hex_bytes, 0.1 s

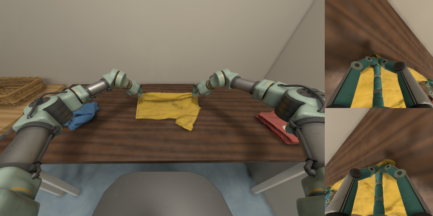R 225 410 641, -29 74 61, 39 67 -63, 1, tips 0 -9 145, 8 5 147, -6 4 145. L -152 410 641, 28 74 60, 39 -67 64, 2, tips 0 5 147, 8 -7 147, -6 -8 145. Base. Head 0 40. Camera 1292, 0 65 76, 100 0 0

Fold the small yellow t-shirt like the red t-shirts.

7F27DA7CC7E27F180BB598008008008008008008008008008038297D181F7F37F7B08800800800800800800800800800800800800800800
